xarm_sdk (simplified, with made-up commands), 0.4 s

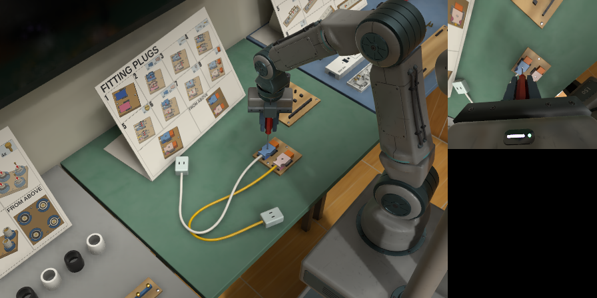R 450 -14 877, 0 0 -100, -78 -62 0, 20. Base. Camera -127 784 1932, 44 -48 -76, -75 -66 -2
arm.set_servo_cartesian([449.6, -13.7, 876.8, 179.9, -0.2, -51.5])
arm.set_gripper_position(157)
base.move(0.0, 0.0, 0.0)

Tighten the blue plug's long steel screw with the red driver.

arm.set_servo_cartesian([449.1, -13.6, 876.7, 180.1, 0.0, -100.7])
arm.set_gripper_position(112)
